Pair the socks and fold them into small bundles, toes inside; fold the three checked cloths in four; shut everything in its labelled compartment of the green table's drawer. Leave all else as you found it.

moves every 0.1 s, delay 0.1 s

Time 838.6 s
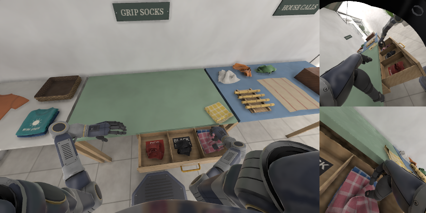C552 R595689332497597526489474596022t512507624i520533606m504556622r492526592l481530587e543634250 L437644310541591510412542479096t515518620i521392623m504388622r488387618l472390598e430632243

R492497492499499500500i500499496r500500496l502500496e479496517
R490498493499499500500i500499496r500500496l502500496e480495516
R490499494499499500500i499499496r500500496l503500496
R488501496499499500500i499499496r500500496l503500496
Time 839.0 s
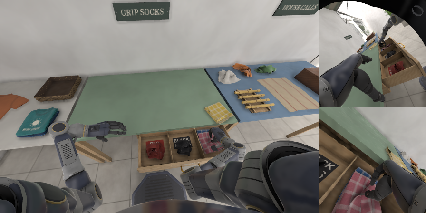C552 R591688329497597524488475596021t512507624i519531600m504556622r492526587l481529582e534632257 L437644310541591510412542479096t515518620i521392623m504388622r488387618l472390598e430632243

R488502497499499500500i500499496r499501496l502500496
R488503498499499500500i500499496r499501496l502500496
R489504498499499500500i500500496r499501496l502500496
R491504499499499500500i500500496r500501496l502501496
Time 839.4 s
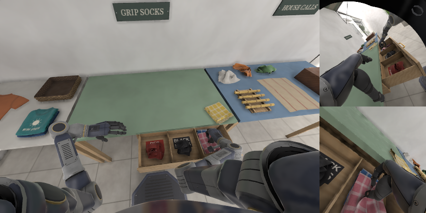C552 R586690328497597523487477596021t512507624i519530595m504556622r492526582l481529577e528630261 L437644310541591510412542479096t515518620i521392623m504388622r488387618l472390598e430632243

R493503499i500500496r500501496l502501496
Ri500500496r500501496l502501496
R499500499i500500496r499501497l502501496
Ri500500496r499502497l501501496
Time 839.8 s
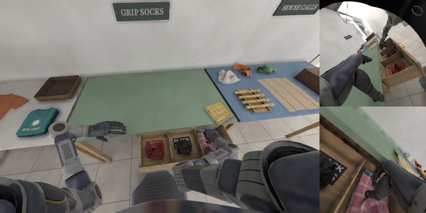C552 R584691328497597522486477596021t512507624i519530589m504556622r492527576l482530572e525629262 L438644310541591510412542479096t515518620i521392623m504388622r488387618l472390598e430632243

Ri500500496r499502497l501501496
Ri500500496m501489493r499502497l501501496
Ri500501496r500502497l501501497
Ri500501497m501489493r500502497l501501497
Ri500501497m500490492r500502497l501502497
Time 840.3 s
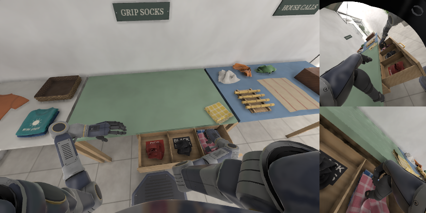C552 R583691328497597522486477596016t512507624i519531583m505546616r491530572l481532566e525629262 L438644310541591510412542479096t515518620i521392623m504388622r488387618l472390598e430632243

Ri500501496m500490491r499502497l501502497
Rm499491491r499502497l500501497
Ri501501497m501492491
Ri501501497m501493491l501500499
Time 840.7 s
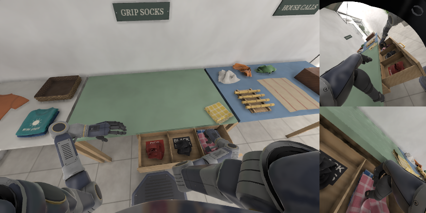C552 R584691328497597522486477596011t512507624i519532579m505534605r491532568l480533563e525629262 L437644310541591510412542479096t515518620i521392623m504388622r488387618l472390598e430632243

Ri500501497m501496493
Ri500502497m500498495
Ri500502497m500499496
Ri500502497m500500496
Rm500500496
